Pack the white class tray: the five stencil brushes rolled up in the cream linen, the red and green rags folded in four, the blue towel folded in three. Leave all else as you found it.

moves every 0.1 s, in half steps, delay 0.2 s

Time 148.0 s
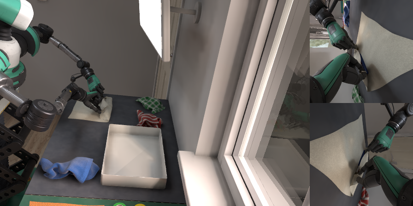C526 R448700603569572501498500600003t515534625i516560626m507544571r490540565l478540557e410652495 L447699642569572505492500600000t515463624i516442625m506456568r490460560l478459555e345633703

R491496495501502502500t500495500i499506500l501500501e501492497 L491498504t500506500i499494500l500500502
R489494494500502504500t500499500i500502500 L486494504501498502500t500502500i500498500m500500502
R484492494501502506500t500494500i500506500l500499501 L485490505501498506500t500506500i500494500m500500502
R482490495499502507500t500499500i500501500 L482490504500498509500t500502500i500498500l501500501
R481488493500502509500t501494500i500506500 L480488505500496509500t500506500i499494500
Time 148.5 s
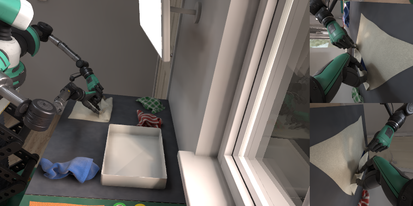C526 R446700602568573500499500600010t515529625i515565625m507544574r490540566l479540559e410650494 L445698643569572506491500600010t515471624i515435625m506456573r490460566l478460558e344630703

R481488493500502509500t501499500i500501500 L480488505500496509500t500502500i499498500l500501501
R482490495500504509500t500494500i500506500 L483488506499498507500t500507500i500494500l500501501
R487490495501504506500t500495500i500505500 L486490504499498507500
L492496502
R497498499
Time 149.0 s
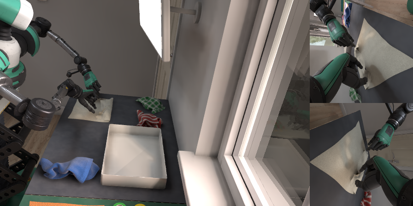C526 R441697600563578499502500600018t515524625i515570626m507544574r490540566l478539560e410649492 L440695645563578507489500599019t515477624i515429625m506456574r490460566l478461559e342624703

hold
hold
hold
hold
hold
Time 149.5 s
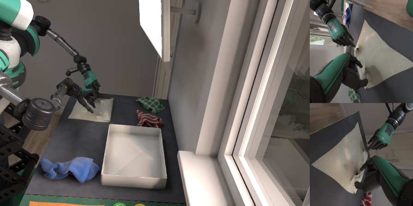C526 R439696600562579498502500600024t515520625i515574626m507544574r490540566l478539560e410649492 L439695645561579507488500599025t515481624i515426625m506456574r490460566l479461560e342623703

hold
hold
hold
hold
hold
hold
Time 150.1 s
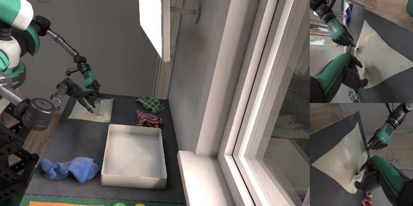C526 R439696600562579498502500600024t515520625i515574626m507544574r490540566l478539560e410649492 L439695645561579507488500599025t515481624i515426625m506456574r490460566l479461560e342623703

hold
R497498499499500503500t500501500i500499500 L496498500
R480496500500500509500t500498500i500501500 L481494502498500510500i500499500
R463490501501498517500 L463490506497500517500t501502500i500498500
R450488501502498523500i500502500 L451486507497502523500
R445488501501498526500i500502500 L443486506498502525500t500502500i500498500
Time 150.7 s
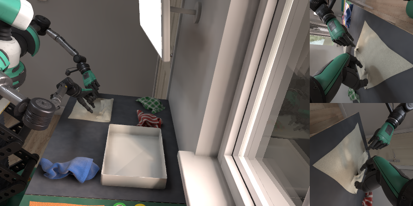C526 R438696600559580498502500600024t515520625i515574626m507544574r490540566l478539560e410649492 L437695645559581507488500599025t515481624i515426625m506456574r490460566l479461560e341621703

R445490501499498527500t500498500i500502500 L445490505497502528500
R452492500499498527500 L452494505496502526500t500501500
R459498501500498524500i500501500 L460500505498502525500t500501500i500499500
R468506502501498522500t500499500i500501500 L467506504497502523500t500501500
R472512502501498522500 L469510505497502521500
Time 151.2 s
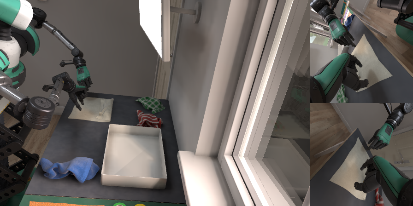C526 R423694600539592499500500600028t515517625i515577626m507544574r490540566l478539560e411647492 L422693646539592504490500599028t515483624i515423626m506456574r490460566l479461560e336611702

R477514502501498522500t500499500i500501500 L473514504498502521500t500501500i500499500
R480514500499500518500e501500502 L477516502499502518500
R483512501500500513500 L481514502500500513500
R489506501500498509500 L489506501500500509500
hold
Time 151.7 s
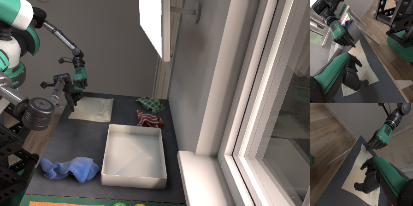C526 R415697600521598500499500600030t515516625i515578626m507544574r490540566l478539560e410648492 L413696647521598502492500600030t515484624i515422625m506456574r490460566l479461560e337611702

R500500500 L500500500
hold
hold
hold
R498508496 L499508498500498500500
R497516493 L498516496500496500500
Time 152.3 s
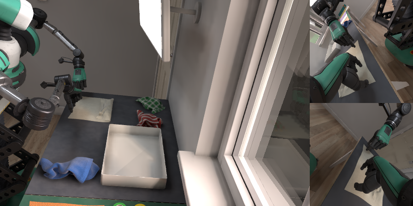C526 R413698600517599500498500600030t515516625i515578626m507544574r490540566l478539560e410648492 L412697647517599502492500600030t515484624i515422625m506456574r490460566l479461560e337612702

R496522491 L500522496500496500500
R496526491 L500524496500496500500
R496524491 L499522498500494500500
R497518493 L499518498
R498510496 L499510498
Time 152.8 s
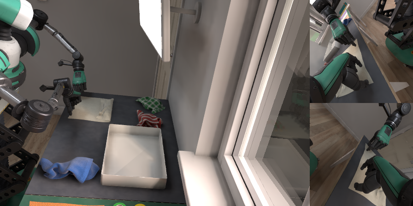C526 R413702599517599500498500600030t515516625i515578626m507544574r490540566l478539560e409650490 L412701647517599502489500599030t515484624i515422625m506456574r490460566l479461560e338614702

hold
L500506500500500500500
Rt501499500
hold
Li500498500
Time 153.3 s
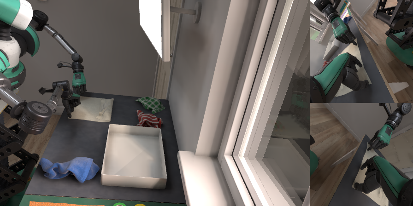C526 R412705598517598500498500600030t514516625i515578626m507544574r490540566l478539560e408651489 L412703646517598502487500599031t515485624i515423625m506456574r490460566l479461560e339615702

Rt501498500
Lt501498500
hold
Rt501500500i500498500 Lt501497500i500500501
Rt501504500i500495500l501500499 Lt501494500i501505500l500500499
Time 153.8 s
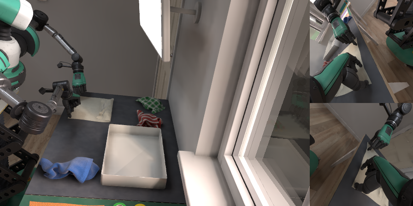C526 R412705598517598500498500600030t514516624i515578626m507544574r490540566l478539560e408651489 L412703646517598502487500599031t515485624i515423625m506456574r490460566l479461560e339615702

Rt501510499i501490499m500500497r500500497l501501498 L499506498t501487498i501512498m500500497r500500497l501500498
R501502502t501501500i500501500m499500500r500500501l501500500 Lt502483497i502516497l501500497
Rt501501500i500502500r500500501l500500501 L500506500t501484497i501514497m500500497r500500497
Ri499503500m500500502 Lt501492499i500506499m500500497r500500497l501500497
R501502502t500501500i499499500 L499504498i500500501l500500498
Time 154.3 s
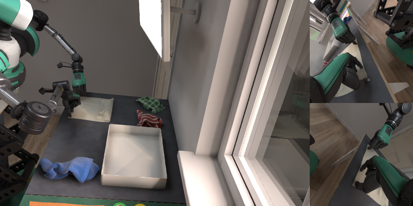C526 R412705598517599500498500600022t514520624i516571625m506544572r490540565l479539558e408651489 L412703646517598503487500599016t515476623i516433624m506456572r490460564l479461558e339615702

R501502502t501503500i500497500 L500502496t501501501i500497501m500500499r500500499l500500499
R500502504t501510499i501490499m500500498r500500498l500500498 Lt500505502i499493502m500500502r500500502l500500502
Rt502517497i502484497m500500497r500500497l501500497 L500504496t500507502i498491502
R500502504m500500497r500500497 Lt500505502i498494502m500500502r500500502
Rt501514497i501488497m500500497r500500497l501501497 L501504497t501505502i499495502m500500502r500500502l500500502
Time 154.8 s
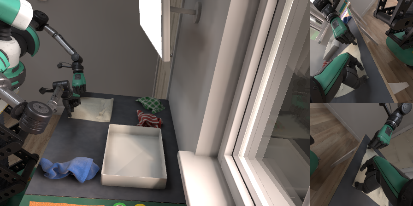C526 R412705598517598500498500600021t515521624i515570625m506543574r490540566l479539559e408652490 L412703646517598503487500599009t515471623i516437623m506456569r490460562l479461556e339615702

R502500504t499493502i498508502m500500503r500500503l500500503 L501506497t501502501i500497501m500500503r500500503l500500503
R502500504t499493503i499506503r500500503l500500503 Lt501496500i501503500l500500502
R500500504t500499501i500500501m500500501r500501501l500500501 L499506498t501489498i501509498m500500499r499499498l500499499
R500500504t501507498i501490497m500500497r500500497l500500497 L500506496t501483496i502515496m500500497r500500497l501500497
R500502504t501508498i501491497r500500497 L500506496t502482495i502515496m500500497r500500497l501500497
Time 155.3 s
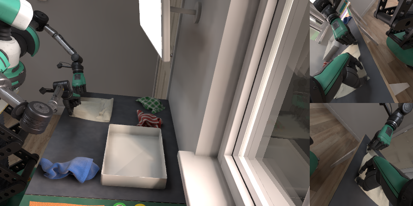C526 R412705599517599500498500600007t515532623i516563625m506543573r490540565l479539559e408652491 L412703645518598503487500599014t515474624i515433625m507457573r491460566l479461559e339616702

Ri500496499m500500497r500500497l501501498 L500504496m500500497r500500497l501500498
R499500503t500501501m500500497r500500497l501501498 L500502496t502493498i501505498m500500497r500500497l500500498
R500498504m500500497l501501498 L500502496t502492498i501506498m500500497r500500497l500500498
Ri500500501m500500497r500500497l500500498 L500502496m500500497r500500497l500500498
R502500504t500502500i500499501m500500497l500500498 Lt502491497i501507498m500500497l500499498
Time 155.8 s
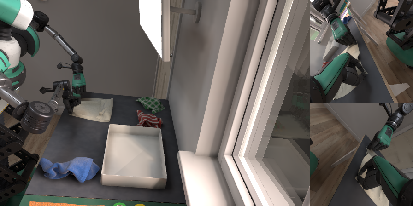C526 R412705600517599500498500600000t516538622i517555623m507543569r490540561l479540555e409652492 L412704644517598503487500599000t515460622i517446622m507456569r490460561l479461556e339616703

Rm500500497r500501498 L500504496t501490497i501508497m500500497r500499498l500499498
R501500502t500503499i500497499m500501498l500501499 L500504496l500499498
R499500503l500501499 L500504496i501508497m500499498r500499499
R500500504m500501499r499501499 Lt502489496i501509497r499499499l500499499
L500504496
